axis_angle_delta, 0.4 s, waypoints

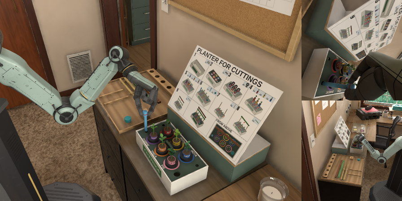R 152 -528 937, -69 -1 -73, -1 -100 2, 4, tips 19 39 148, 21 71 150, 8 54 76, -13 51 67. Base. Camera -651 -656 1604, 79 10 -60, 11 -99 -2

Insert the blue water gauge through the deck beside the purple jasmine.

position: 0.0 0.0 -1.1; rotation: -0.60 0.75 0.26 0.6; gripper: 0.0; thumb: 0.3 1.3 -0.3; index: 0.2 -1.3 -0.4; middle: 0.0 0.0 0.0; ring: 0.0 0.1 0.0
base: 0.0 0.0 0.0
